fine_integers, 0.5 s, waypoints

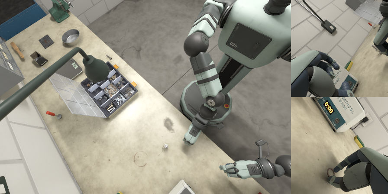R 578 125 15, 21 3 -98, 95 21 21, 4, tips 12 27 105, 13 51 106, 6 37 61, -8 34 55. L 572 273 114, 50 -36 -79, -64 45 -62, 19, tips 14 -17 90, 14 -62 92, 5 -37 62, -8 -33 55. Camera 709 84 758, -17 -37 -91, -74 66 -13
57818,12517,1538,18725,23244,2378,414,1237,2746,10459,1299,5130,10580,551,3711,6072,-850,3353,5526,57232,27328,11409,-12514,24117,-8369,1933,1411,-1738,9018,1391,-6208,9163,506,-3655,6249,-841,-3338,5526

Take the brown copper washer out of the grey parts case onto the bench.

58147,12132,3887,19036,23343,2776,1165,1277,2084,10487,1202,5719,10567,550,3718,6139,-852,3357,5480,57286,26897,11261,-12632,24293,-8156,1935,1415,-1730,9019,1389,-6126,9206,504,-3657,6261,-846,-3341,5591
